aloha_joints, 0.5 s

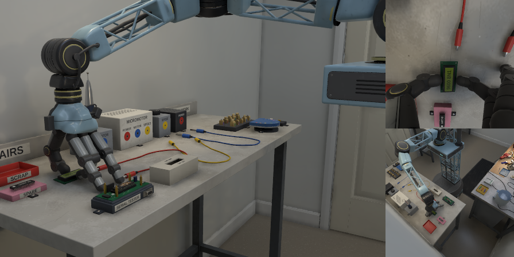R joints -6 78 63 81 107 -66 76, 669 501 7, 0 -1 -100, -100 -8 0, 29, tips 0 -29 158, 30 115 165, 0 24 160, -30 118 163. Torso joints 556. Base. Camera -66 1050 306, 57 -80 -21, -82 -58 1
[-0.104, 1.359, 1.099, 1.408, 1.872, -1.160, 1.323, 0.19, 0.000, -0.029, 0.158, 0.030, 0.115, 0.165, 0.000, 0.024, 0.160, -0.030, 0.118, 0.163, 0.556, 0.000, 0.000, 0.000]

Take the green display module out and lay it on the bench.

[-0.103, 1.358, 1.098, 1.412, 1.868, -1.156, 1.327, 0.36, 0.000, -0.041, 0.161, 0.030, 0.124, 0.158, 0.000, 0.036, 0.163, -0.030, 0.123, 0.159, 0.556, 0.000, 0.000, 0.000]
